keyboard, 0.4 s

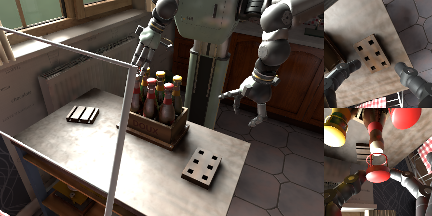R -82 388 860, -46 88 -7, 9 -3 -100, 32, tips 0 -25 145, 23 78 145, 0 24 146, -23 89 140. L 292 450 616, -5 99 9, 46 11 -88, 51, tips 0 35 145, 23 -101 131, 0 -33 147, -23 -103 129. Base. Camera 702, 3 57 82, 100 -5 0

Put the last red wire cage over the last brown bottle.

R> d2 f3 x15 L> a1
